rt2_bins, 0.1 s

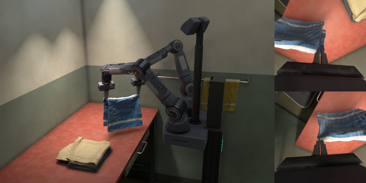R 424 -69 1117, 19 -18 -97, 70 72 0, 2. L 603 113 1117, 18 -18 -97, 70 71 0, 3. Base. Camera -288 1736 1768, 35 -88 -32, -93 -36 -2

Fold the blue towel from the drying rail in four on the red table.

0 128 128 128 128 128 128 254 128 128 128 128 128 128 255 126 121 133
